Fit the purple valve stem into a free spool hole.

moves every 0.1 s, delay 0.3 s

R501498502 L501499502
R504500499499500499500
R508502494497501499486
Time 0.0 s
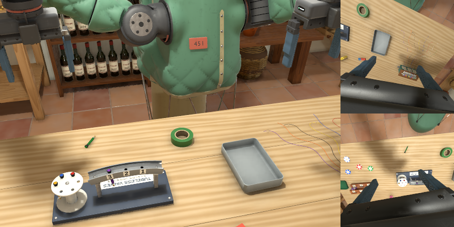C536 R430585400500600500594500535110e350543497 L573581406500600500594500535110e673547480

R515506487494502497500
R523509481492503496460
R530515474489504494500
R535519470487504493468 L500498501
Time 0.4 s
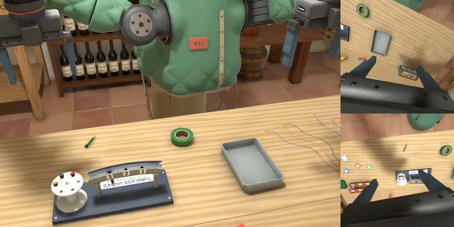C536 R432586398501600497594500534104e350543496 L573581406500600500594500535110e673547480

R537523468485504492500
R536526468485505492475e506506472
R534527470485505492500
R531528473486505492500
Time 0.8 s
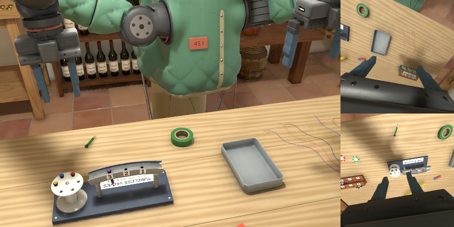C536 R445593386509598482596497529043e351545488 L573581406500600500594500535110e673547480

R526527478487504493500
R520525483489503494500
R515520489492502496500
R510516493495501497500
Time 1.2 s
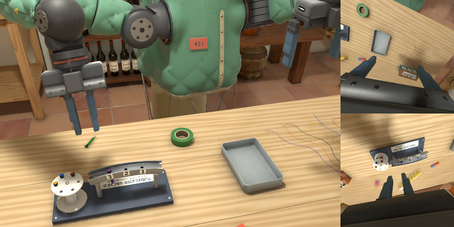C536 R459607373517590461597491523024e353548476 L573580406500600500594500535110e673547480

R506512497
R503509500
R502504501
hold
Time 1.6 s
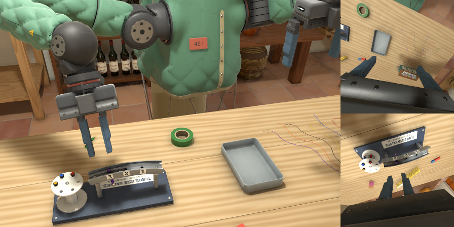C536 R464615369521586454597489522024e354550472 L573580406500600500594500535110e673547480

hold
hold
hold
R500498502
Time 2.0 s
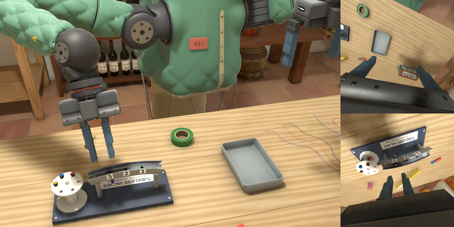C536 R464616369521586454597489522024e354551471 L573580406500600500594500535110e673547480

R500497503
hold
hold
hold
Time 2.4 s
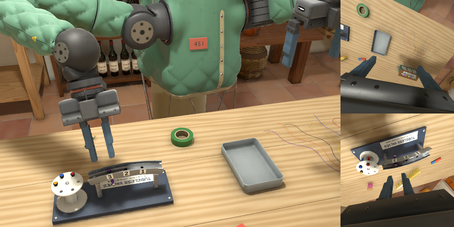C536 R464616369521586454597489522024e354551471 L573580406500600500594500535110e673547480

R501503502
R502509502499501500500
R503515502
R503517501
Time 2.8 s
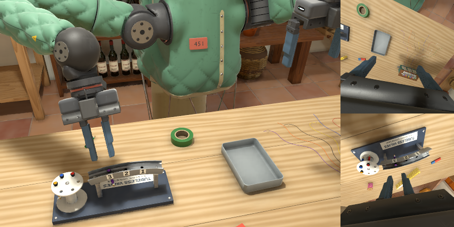C536 R464616369521586454597489522024e354551471 L573580406500600500594500535110e673547480

R502515501
R502511502
R501507502
R501505502
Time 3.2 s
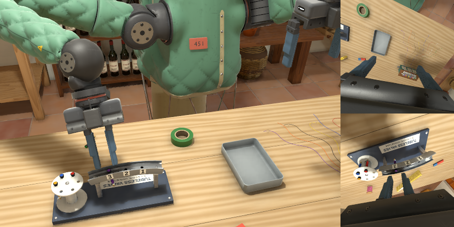C536 R465623369520586453597489521024e354552470 L573580406500600500594500535110e673547480

hold
hold
hold
R500498502500500500476
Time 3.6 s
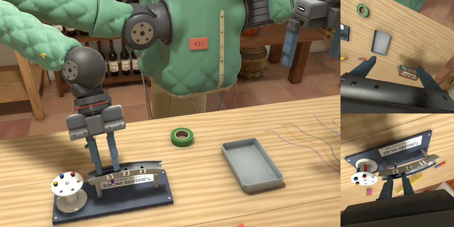C536 R466626369520586453597489521024e354553468 L573580406500600500594500535110e673547480

hold
hold
hold
hold
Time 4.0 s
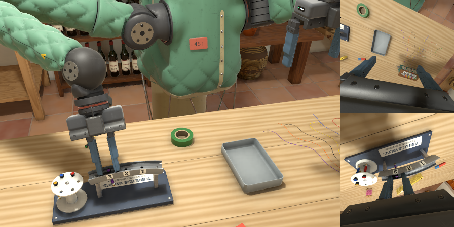C536 R466626369520586453597489521024e354553468 L573580406500600500594500535110e673547480

hold
hold
hold
R500494501e505493496
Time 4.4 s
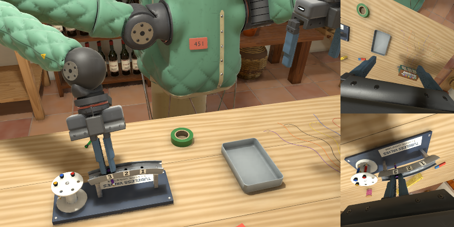C536 R466626369520586453597489521008e354553468 L573580406500600500594500535110e673547480

R499488501e505492498
R498480501
R498475501
R497470501
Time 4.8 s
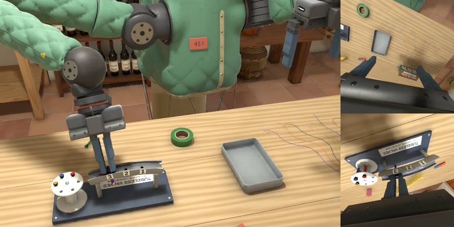C536 R465625369520586453597489521008e354552468 L573580406500600500594500535110e673547480

R494469500500500501500
R483475498499500504500
R472483495498500506500
R468495495498500507500
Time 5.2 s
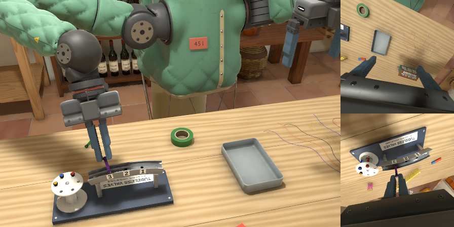C536 R464614369520586453597489521008e354549472 L573580406500600500594500535110e673547480

R472504495499501506500
R481510497499501504500
R489512499499500503500
R496510501
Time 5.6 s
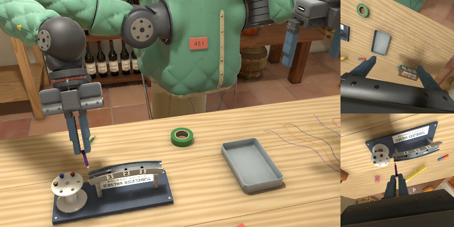C536 R454611367514586451598496522008e352550477 L573580406500600500594500535110e673547480

R499506502
hold
hold
hold
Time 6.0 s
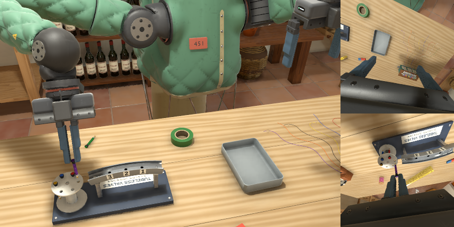C536 R449616366511586451598500522008e351551478 L573580406500600500594500535110e673547480

R500499501
R501501501499500500500
R501502501
R500503501
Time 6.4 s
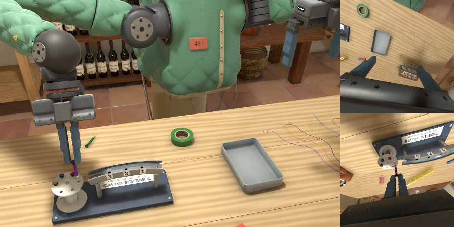C536 R449616366511586451598500522008e351552478 L573580406500600500594500535110e673547480

R500504501
R500505502
R500506502
R500508502
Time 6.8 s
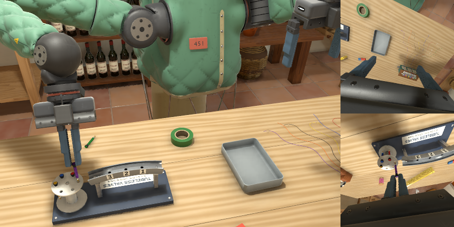C536 R449618366511586450598500522008e351553478 L573580406500600500594500535110e673547480

R501511501
R501513501e501505491
R500514502
R500512502
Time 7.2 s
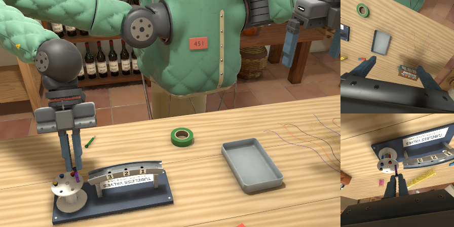C536 R449622366511586450598500522008e350554477 L573580406500600500594500535110e673547480

R500509502
R501507501
R501504501
R500502501
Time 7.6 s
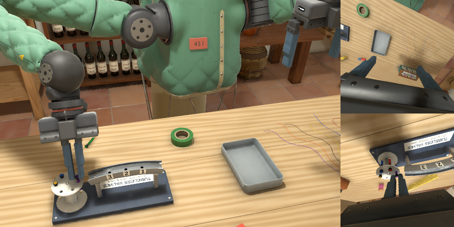C536 R449628366511586450598500522008e350555476 L573580406500600500594500535110e673547480

R500500502
hold
hold
R500500502500500500510
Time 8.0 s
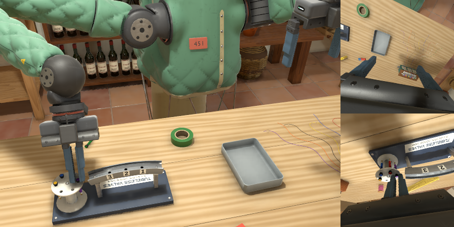C536 R449629366511586450598500522008e350556475 L573580406500600500594500535110e673547480

R500500502500501500508
hold
hold
R500498501
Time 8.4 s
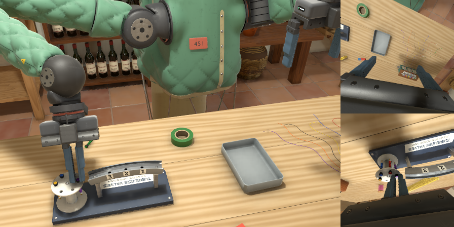C536 R449629366511585449598500522008e350556475 L573580406500600500594500535110e673547480

R500493501
R500485501
R500474502
R500466503500500500524
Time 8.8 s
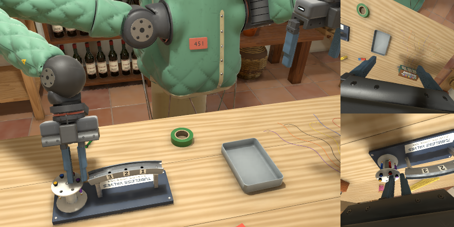C536 R449630366511586449598500521016e350556475 L573580406500600500594500535110e673547480

R500463505e503488505
R500463506500499500537e503487506
R500468506
R499474507500500500506
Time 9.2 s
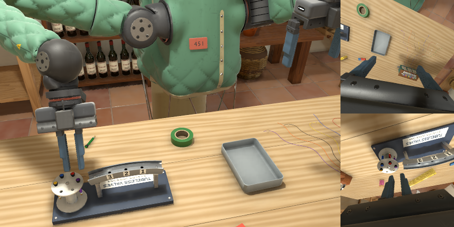C536 R449619366511586450598500521028e350553477 L573580406500600500594500535110e673547480

R499482506
R499487504
R500493503
R500496502
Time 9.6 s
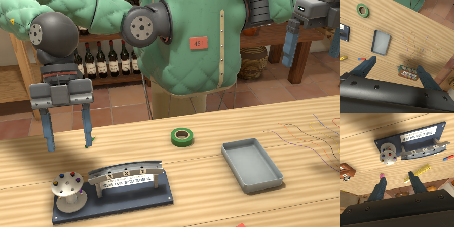C536 R449608368511586450598500521060e351549482 L573580406500600500594500535110e673547480

hold
hold
hold
hold
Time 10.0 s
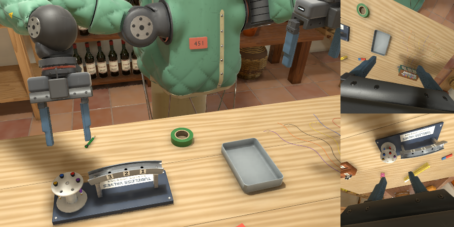C536 R449605369511586450598500521060e351548483 L573580406500600500594500535110e673547480

hold
hold
hold
hold
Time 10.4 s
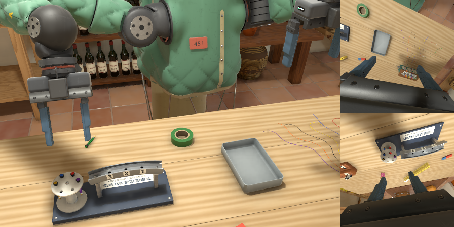C536 R449606369511586450598500521060e351548483 L573580406500600500594500535110e673547480

hold
hold
hold
hold
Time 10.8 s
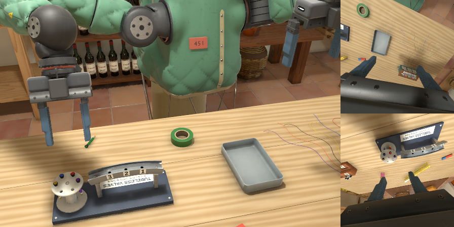C536 R449606369511586450598500521060e351548483 L573580406500600500594500535110e673547480

hold
hold
hold
hold
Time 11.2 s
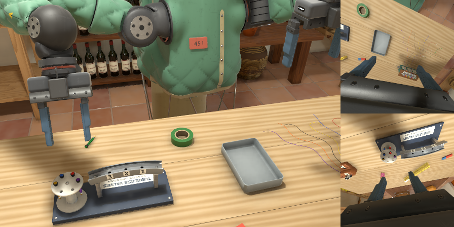C536 R449606369511586450598500521060e351548483 L573580406500600500594500535110e673547480

done
